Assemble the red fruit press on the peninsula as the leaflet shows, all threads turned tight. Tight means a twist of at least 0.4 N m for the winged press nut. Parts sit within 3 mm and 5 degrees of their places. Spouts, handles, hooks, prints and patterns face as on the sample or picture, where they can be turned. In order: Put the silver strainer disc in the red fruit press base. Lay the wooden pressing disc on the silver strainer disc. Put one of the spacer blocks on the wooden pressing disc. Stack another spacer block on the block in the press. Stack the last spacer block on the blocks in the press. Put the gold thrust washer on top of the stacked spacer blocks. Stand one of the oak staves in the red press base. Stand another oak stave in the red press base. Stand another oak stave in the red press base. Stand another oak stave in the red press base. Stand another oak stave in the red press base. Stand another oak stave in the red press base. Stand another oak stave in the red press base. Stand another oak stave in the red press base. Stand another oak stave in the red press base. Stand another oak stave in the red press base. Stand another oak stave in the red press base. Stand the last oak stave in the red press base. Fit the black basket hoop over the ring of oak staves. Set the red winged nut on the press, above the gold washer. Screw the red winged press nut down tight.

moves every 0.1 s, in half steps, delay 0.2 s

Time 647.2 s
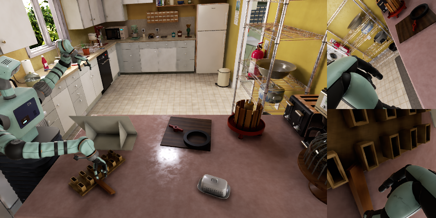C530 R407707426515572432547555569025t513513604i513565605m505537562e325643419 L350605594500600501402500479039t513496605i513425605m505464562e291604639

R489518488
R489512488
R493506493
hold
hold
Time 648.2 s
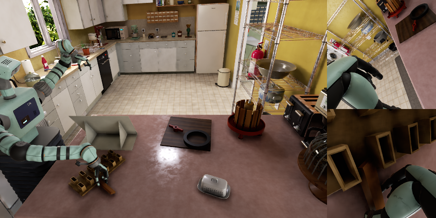C530 R406713424512572432547556568024t512514604i513564605m505537562e324646419 L350605594500600501402500479039t513496605i513425605m505464562e291604639

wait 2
Rt500503500i500498500
Rt500505500i500496500
Ri500496500
Rt500504500i500496500
Rt500504500i500496500
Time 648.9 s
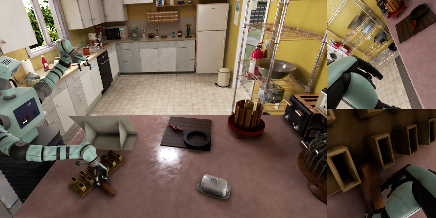C530 R406713424512572432547556568018t512518604i513562605m505537562e324646418 L350605594500600501402500479039t513496605i513425605m505464562e291604639

Rt501500500i500500501
Rt501506499i501493499m500500499
Rt501514497i502486497m500500497
Rt501518495i502482495
Ri502483495m500500497
R497496500t501519494i502481494m500500497
Re503494506
Rm500500497
Rt502519495
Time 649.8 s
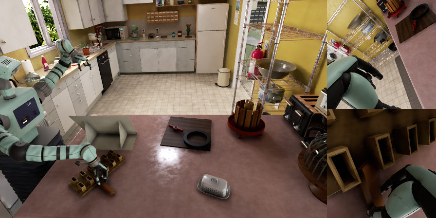C530 R406713424512572432547556568015t512521604i513559605m505537558e325645418 L350605594500600501402500479039t513496605i513425605m505464562e291603639

hold
R499490499m500500498
R502482496t502518495i503482495m500500498
R503474494t502516495i503483495
R503466494t501515496i503484496m500501498
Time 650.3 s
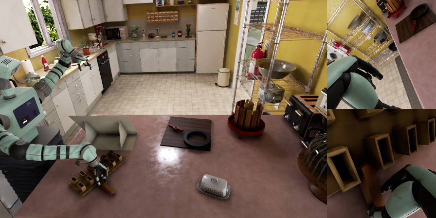C530 R406712424512572432547556568015t513521604i512559605m505537555e325644419 L350605594500600501402500479039t513496605i513425605m505464562e291603639

R501458499506508503500t499514496
R501454504513518505500t498517495i503481494
R500456511517524506500i502480494
R495460515520526509500i502479494
R495462518520528509500t497517495i503480494
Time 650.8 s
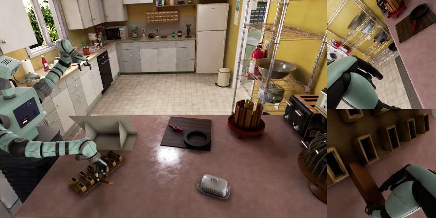C530 R407702424504576436552553567015t516522604i513560606m505538553e326640420 L350605594500600501402500479039t513496605i513425605m505464562e291603639

R495464518521528508500
R494468517521528505500
R494470514521528505500
R493474513521528502500
R493478513521528499500
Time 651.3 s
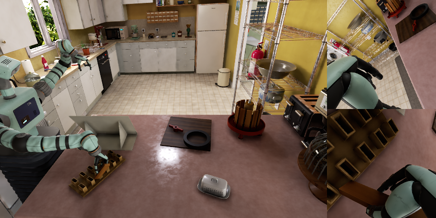C530 R406694430484587453566545560015t511522604i514560605m505538552e328637424 L351605594500600501402500479039t513496605i513425605m505464562e291603639

R494480511523528498500t503518495i501480494
R494482508523528498500
R494484508524528496500t504518495
R494484508523528495500
R496484510523526495500t504517496i502481495e484492477
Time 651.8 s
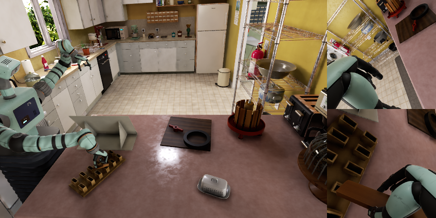C530 R405689434475594478581533549015t510521604i513560605m505538552e326635419 L350605594500600501402500479039t513496605i513425605m505464562e291603639

R494484508524526493500
R494486508523528492500t503516495i503483495
R494488508521526493500t502516496i503485496
R494488508523526492500t502514496i502487496
R491488508523526492500
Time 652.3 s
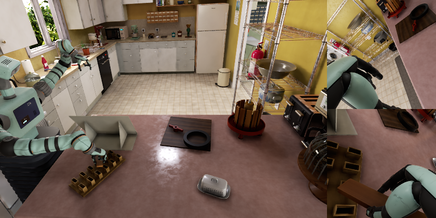C530 R404686438478597506593519531016t512520605i513559605m505538552e320634411 L350605594500600501402500479039t513496605i513425605m505464562e291603639

R491488508523526492500i502486496
R494490508523528492500t502517495i502483495
R494490508523528492500t502519495i503481495
R494490508523526492500
R494492508521526491500
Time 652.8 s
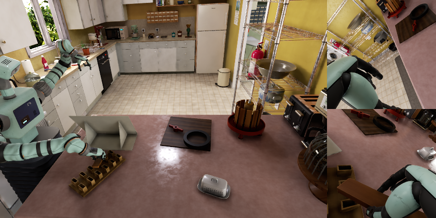C530 R403683441490595531599508509016t512520604i513559605m505538552e314634403 L350605594500600501402500479039t513496605i513425605m505464562e291603639

R494492508521526491500
R491492508521528491500
R491492508521528491500
R493490510523526492500
R494492511523526492500t503518495i501483495
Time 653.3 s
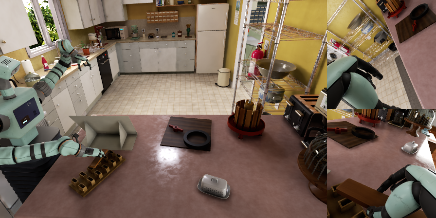C530 R403682444508586550599500484015t512520604i514559605m505538552e308633397 L350605594500600501402500479039t513496605i513425605m505464562e291603639

R494492511523528492500
R493492510523528492500
R491494511521526491500t502517495
R493496513521526491500
R494498511521528491500i502484495
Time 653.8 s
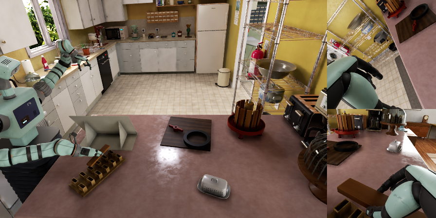C530 R402680447529573563591499459016t513520604i513559605m505538552e303636394 L350605594500600501402500479039t513496605i513425605m505464562e291603639

R494502508520528489500
R494510506516524488500
R496516504512518489500e494546506
R497510500504510493500t502519495i503482495
R497502500i503481495
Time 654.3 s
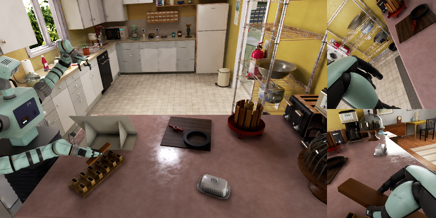C530 R402681450550558565579500439016t513520604i512559605m505538552e301650393 L350605594500600501402500479039t513496605i513425605m505464562e291603639

hold
hold
R497496497494500506500
R494494494487498512500t502517495i502483495
R493494493480496517500t501516496i501484496
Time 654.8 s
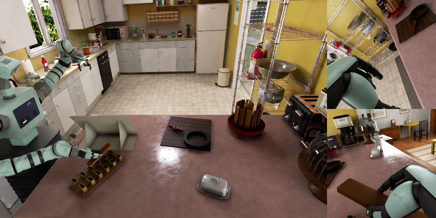C530 R402682449553557563577499436015t513520604i513559605m505538552e301649394 L350605594500600501402500479039t513496605i513425605m505464562e291603639

R493492490477496519500i501485496
R492492488475496521500t502515496
R490492490474496522500t501514496i502486496
R492492491474496522500t501513497
R493492490474496522500i502487497
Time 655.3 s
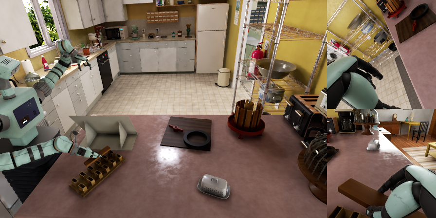C530 R400682447540576551579500439016t513520604i512559605m505538552e305639395 L350605594500600501402500479039t513496605i513425605m505464562e291603639

R493494490475496521500t501516496i502486496
R493494490475496521500t501517496i503484496
R493494490475498521500
R492494491474496519500
R495494491473496521500
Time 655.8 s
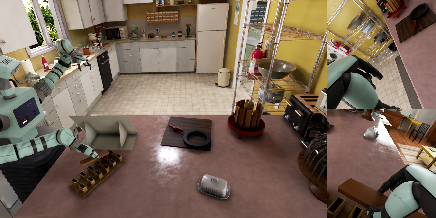C530 R398682443521592532581501442016t513520605i513559605m505538552e310632399 L350605594500600501402500479039t513496605i513425605m505464562e291603639

R495496491473496521500
R492498491475496521500
R492500491475498521500t502515496i502485496
R493500490474498519500
R495500491474496519500
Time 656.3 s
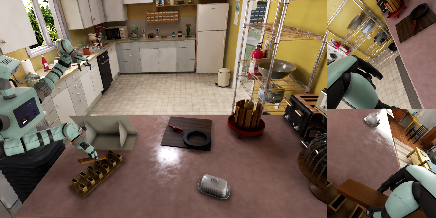C530 R396682440502600508583503444016t512520605i513559605m505538552e316628405 L350605594500600501402500479039t513496605i513425605m505464562e291603639

R492500491474496519500
R492500491473496518500
R492502491473496518500
R493502490474496519500
R493504490474496519500
